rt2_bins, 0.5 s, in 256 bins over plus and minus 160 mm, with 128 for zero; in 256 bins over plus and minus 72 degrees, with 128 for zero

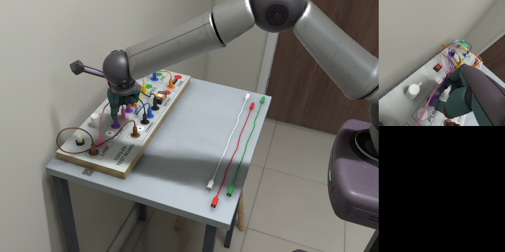R 718 11 894, 14 3 -99, 26 -97 0, 7, tips 15 32 124, 16 62 126, 6 44 69, -10 42 62, -21 39 58. Base. Camera 288 787 1534, 22 -76 -61, -94 -32 7

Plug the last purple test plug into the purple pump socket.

0 127 128 127 128 128 128 255 128 132 128 128 122 128 128 127 132 128 126 132 128 128 129 128 128 128
